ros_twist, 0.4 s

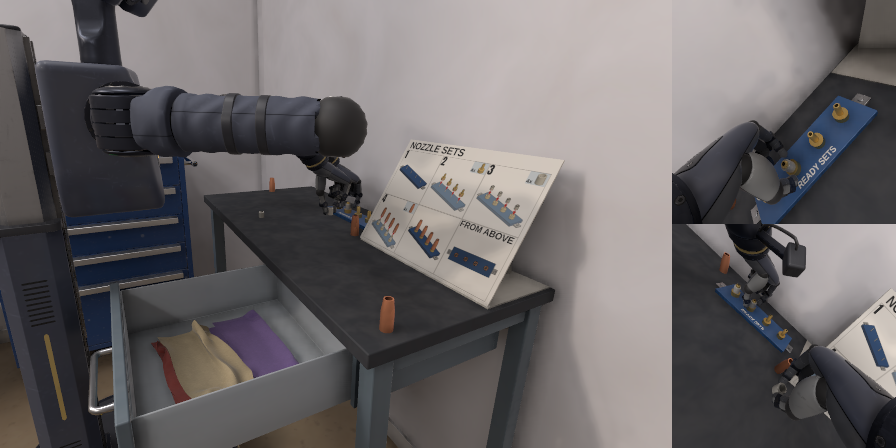R 527 -104 884, 0 0 -100, 100 10 0, 4, tips 16 34 125, 16 60 125, 7 45 63, -10 43 56, -22 41 51. L 697 58 840, 0 0 -100, -96 30 0, 17, tips 15 -24 124, 15 -69 125, 7 -44 66, -10 -41 59, -22 -41 53. Base. Camera 4 -938 1147, 52 80 -30, 84 -54 3

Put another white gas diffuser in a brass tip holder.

right_twist: {linear: {x: 0.000, y: 0.000, z: 0.000}, angular: {x: 0.00, y: 0.00, z: 0.00}}
right_gripper: {position: 0.000}
right_thumb: {thumb_x: 0.000, thumb_y: 0.000, thumb_z: 0.000}
right_index: {index_x: 0.000, index_y: 0.000, index_z: 0.000}
right_middle: {middle_x: 0.000, middle_y: 0.000, middle_z: 0.000}
right_ring: {ring_x: 0.000, ring_y: 0.000, ring_z: 0.000}
right_little: {little_x: 0.000, little_y: 0.000, little_z: 0.000}
left_twist: {linear: {x: 0.000, y: 0.000, z: 0.032}, angular: {x: 0.00, y: 0.00, z: 0.00}}
left_gripper: {position: 0.020}
left_thumb: {thumb_x: 0.000, thumb_y: 0.000, thumb_z: 0.000}
left_index: {index_x: 0.000, index_y: 0.000, index_z: 0.000}
left_middle: {middle_x: 0.000, middle_y: 0.003, middle_z: 0.014}
left_ring: {ring_x: 0.000, ring_y: 0.003, ring_z: 0.012}
left_little: {little_x: 0.000, little_y: 0.001, little_z: 0.009}
cmd_vel: {linear: {x: 0.000, y: 0.000}, angular: {z: 0.000}}
